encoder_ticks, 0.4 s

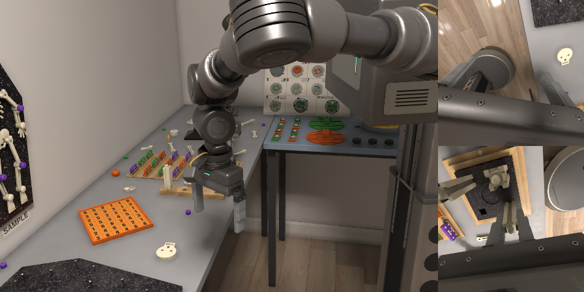R joints 87 46 -121 111 -58 -14 79, 427 -326 79, 1 0 -100, -96 29 0, 20. L joints 106 34 -127 114 -59 1 -151, 468 263 190, 0 -1 -100, 67 -74 1, 110. Torso joints 834. Base. Camera 477 1040 655, -2 -93 -37, -100 4 -5
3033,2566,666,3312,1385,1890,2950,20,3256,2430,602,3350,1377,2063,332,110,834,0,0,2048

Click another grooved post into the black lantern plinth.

3018,2562,663,3299,1397,1882,2941,0,3257,2425,603,3342,1376,2071,330,110,832,0,0,2048
